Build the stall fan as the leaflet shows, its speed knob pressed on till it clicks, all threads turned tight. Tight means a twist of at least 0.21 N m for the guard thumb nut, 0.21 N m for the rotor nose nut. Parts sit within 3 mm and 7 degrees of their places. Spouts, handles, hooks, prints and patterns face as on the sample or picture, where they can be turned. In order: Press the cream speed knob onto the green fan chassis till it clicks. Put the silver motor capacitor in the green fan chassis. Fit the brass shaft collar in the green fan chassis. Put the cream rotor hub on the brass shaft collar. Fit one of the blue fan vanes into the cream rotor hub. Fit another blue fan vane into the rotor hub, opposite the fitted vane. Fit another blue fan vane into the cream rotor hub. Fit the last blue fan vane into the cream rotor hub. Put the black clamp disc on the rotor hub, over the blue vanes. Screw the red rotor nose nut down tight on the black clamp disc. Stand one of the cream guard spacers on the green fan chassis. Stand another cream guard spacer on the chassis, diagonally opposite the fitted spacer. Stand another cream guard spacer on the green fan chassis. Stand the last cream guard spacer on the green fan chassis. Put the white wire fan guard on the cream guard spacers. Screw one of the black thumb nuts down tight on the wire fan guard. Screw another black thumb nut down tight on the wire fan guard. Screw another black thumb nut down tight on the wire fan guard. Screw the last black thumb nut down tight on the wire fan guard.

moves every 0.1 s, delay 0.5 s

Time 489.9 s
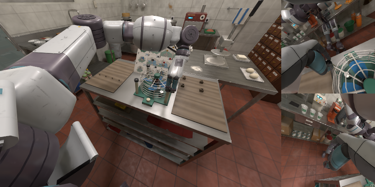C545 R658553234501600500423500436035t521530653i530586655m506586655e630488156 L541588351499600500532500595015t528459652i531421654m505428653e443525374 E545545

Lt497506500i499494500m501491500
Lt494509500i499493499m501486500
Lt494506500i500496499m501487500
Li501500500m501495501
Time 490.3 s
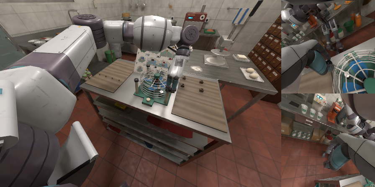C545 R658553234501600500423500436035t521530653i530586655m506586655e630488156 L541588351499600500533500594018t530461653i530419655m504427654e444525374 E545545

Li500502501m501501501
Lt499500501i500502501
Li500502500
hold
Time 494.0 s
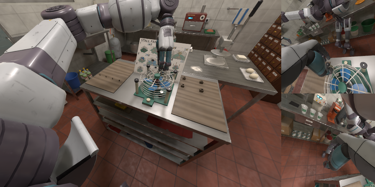C545 R658554234501600500423500436035t521530653i530586655m506586655e630488157 L526561365499600501494499600035t521470654i530415655m506414654e422518370 E545545

done
